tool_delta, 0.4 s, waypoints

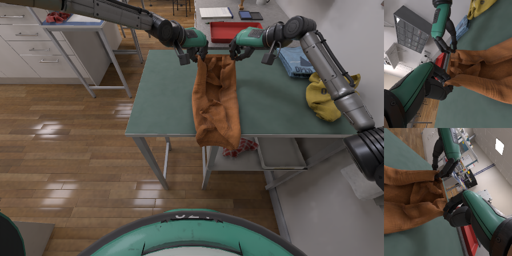R 171 337 553, -6 91 41, -81 -28 52, 0, tips 16 44 122, 22 58 125, 4 60 125, -12 53 122, -28 55 109. L 20 336 545, 6 91 40, -86 25 -45, 0, tips 17 -42 122, 22 -59 126, 4 -56 124, -12 -51 122, -28 -53 109. Base. Head 0 52. Camera 1349, 0 83 56, 100 0 0

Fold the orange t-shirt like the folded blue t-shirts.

R497500501500500500500t501514494i499487495m500495497r500500500 L499498501500500500501t502480491i498518493m500505498r500500500l500500500 B498502500
